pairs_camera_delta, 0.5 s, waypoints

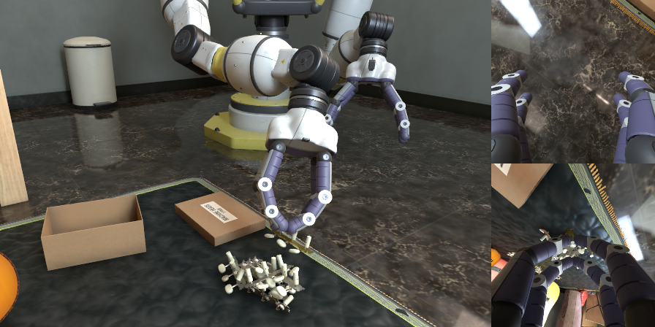R 83 121 813, -20 97 -15, 98 21 2, 3, tips 29 -15 234, 29 14 234, -29 10 234, -29 -11 234. L 367 -98 1227, -13 99 -6, -95 -11 28, 202, tips 29 117 235, 29 -117 235, -29 -117 235, -29 117 235. Camera 505, 0 -94 -35

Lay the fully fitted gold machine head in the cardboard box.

R: position x=-196 y=-61 z=+7 rotation rx=+6.7 ry=-4.7 rz=-8.3 grip=-3 thumb thumb_x=+0 thumb_y=+11 thumb_z=-4 index index_x=+0 index_y=-15 index_z=-6 middle middle_x=+0 middle_y=-15 middle_z=-7 ring ring_x=+0 ring_y=+14 ring_z=-6 | L: position x=+0 y=+0 z=+0 rotation rx=+0.1 ry=+0.0 rz=-0.1 thumb thumb_x=+0 thumb_y=+0 thumb_z=+0 index index_x=+0 index_y=+0 index_z=+0 ring ring_x=+0 ring_y=+0 ring_z=+0
